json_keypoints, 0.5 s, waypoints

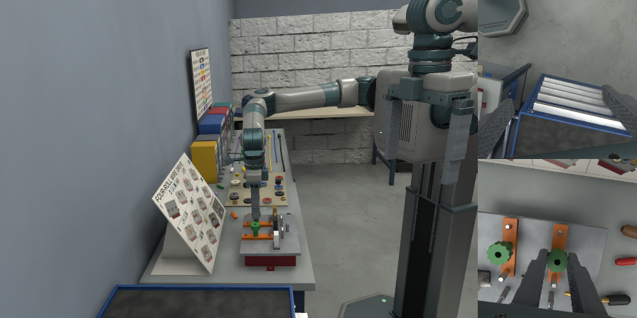R 645 -30 123, 0 0 -100, -39 -92 0, 29. L 510 492 448, 0 0 -100, 0 100 0, 128. Base. Camera 994 969 684, -27 -91 -33, -95 30 -5
{"right": {"points": [644.5, -29.4, 242.7, 654.3, -7.1, 122.7, 635.3, -52.0, 122.7]}, "left": {"points": [510.1, 492.6, 568.4, 509.9, 566.3, 448.2, 510.0, 418.3, 448.5]}, "base": [0.0, 0.0, 0.000]}

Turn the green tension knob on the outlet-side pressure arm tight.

{"right": {"points": [645.0, -29.9, 242.9, 654.9, -29.6, 122.9, 634.9, -31.1, 122.9]}, "left": {"points": [510.1, 492.1, 568.5, 510.0, 565.9, 448.4, 510.1, 417.9, 448.6]}, "base": [0.1, 0.1, 0.000]}
